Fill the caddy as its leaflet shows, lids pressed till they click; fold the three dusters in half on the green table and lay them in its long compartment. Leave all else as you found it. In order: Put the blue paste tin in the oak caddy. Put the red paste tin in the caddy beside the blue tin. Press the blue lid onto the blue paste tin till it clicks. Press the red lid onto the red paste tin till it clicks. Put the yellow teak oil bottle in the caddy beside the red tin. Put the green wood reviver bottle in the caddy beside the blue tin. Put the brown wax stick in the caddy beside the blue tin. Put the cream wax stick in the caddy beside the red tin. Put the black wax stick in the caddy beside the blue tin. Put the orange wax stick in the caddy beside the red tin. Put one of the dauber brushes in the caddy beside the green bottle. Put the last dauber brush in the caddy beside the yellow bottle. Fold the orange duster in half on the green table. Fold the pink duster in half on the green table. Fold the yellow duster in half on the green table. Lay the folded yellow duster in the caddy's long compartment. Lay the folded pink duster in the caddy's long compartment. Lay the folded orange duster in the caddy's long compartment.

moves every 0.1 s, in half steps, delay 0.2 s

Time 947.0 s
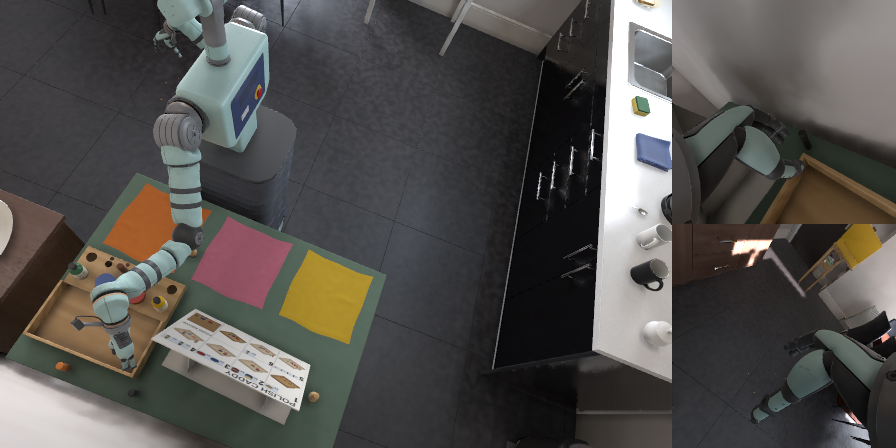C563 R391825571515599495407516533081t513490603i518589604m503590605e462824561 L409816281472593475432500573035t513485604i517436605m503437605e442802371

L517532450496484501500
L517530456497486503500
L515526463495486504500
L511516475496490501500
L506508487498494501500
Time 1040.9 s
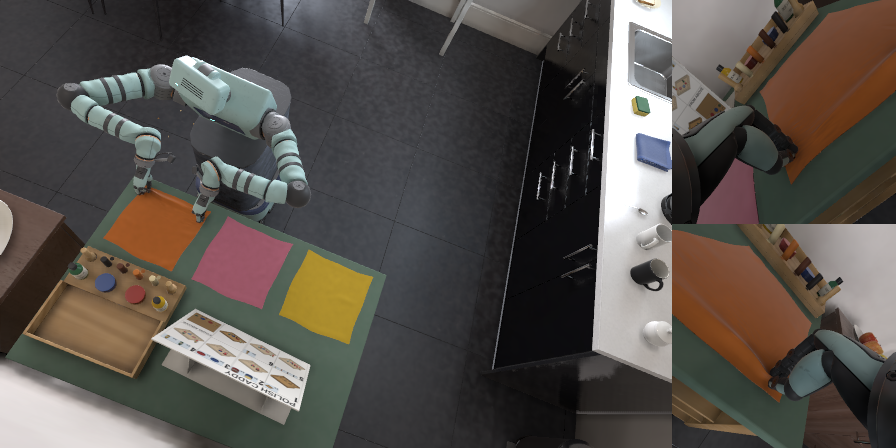C563 R391852431500600498465498406000t512525603i518536603m504540603e333804488 L441853412499600498535502594000t510467601i517465603m503456602e523805418

Rt504526490m499494497 Lt506484493m500504499
Lm500504499
Rm500493497 L500502500
Rt504527489
hold
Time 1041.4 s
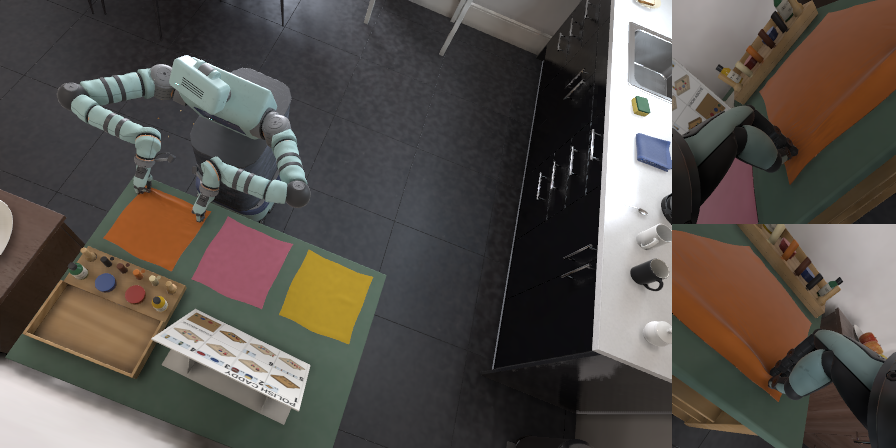C563 R391852431500600498465498406000t512526604i518536603m502539603e333804488 L441853412499600498535502594000t509463601i517468601m504458602e523805418

Lt506484493
hold
Lt505489496i499505497m500501500
L500500500t504509503i502483505m500484504
L500498500t503529505i504460506m500466504
L500496500t502538504i501453504m500461503
L500496500t504541500i500453499m500464500
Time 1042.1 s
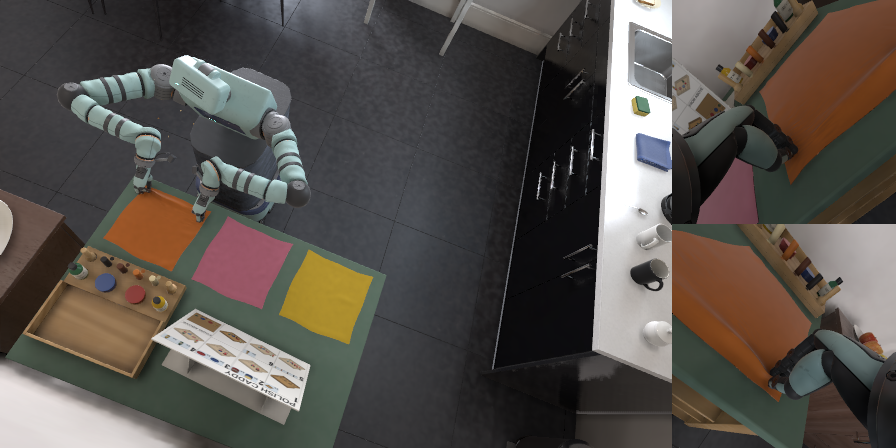C563 R391852431500600498465498406000t512526604i518536603m503539604e333805488 L441853412499600498535502594000t509464601i517465602m504457603e523805418

L499498498t503534495i497462493m500475496
L500494500t502519495i497476491m500492498
L499490503t500501500i499498499m500502500
L498490501t499493502i501509503
R498504501 L497490497i501511504m500504501
